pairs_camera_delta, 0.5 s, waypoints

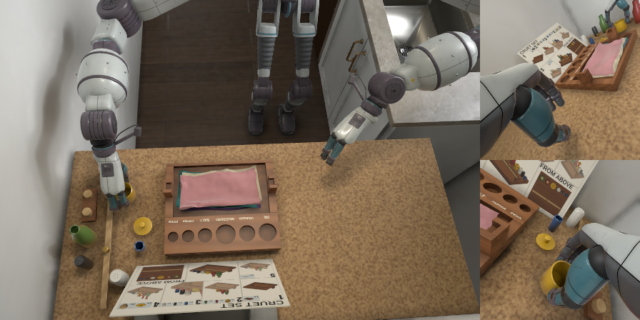R -369 101 1207, -1 42 91, 4 91 -42, 52, tips 21 20 153, 30 92 155, 6 93 155. L 293 -27 1207, -21 60 77, 59 -55 59, 40, tips 21 -28 153, 30 -88 155, 6 -88 154. Base. Camera 1214, 3 -41 -91

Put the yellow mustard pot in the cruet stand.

R: position x=+36 y=+3 z=-61 rotation rx=+0.0 ry=+0.0 rz=+0.0 grip=-15 thumb thumb_x=+1 thumb_y=+17 thumb_z=-2 index index_x=+0 index_y=-11 index_z=-2 middle middle_x=+0 middle_y=-7 middle_z=-1 | L: position x=+0 y=+0 z=+0 grip=+1 thumb thumb_x=+0 thumb_y=+0 thumb_z=+0 index index_x=+0 index_y=+1 index_z=+0 middle middle_x=+0 middle_y=+0 middle_z=+0 | base forward=+0 left=+0 turn_left=+0.0
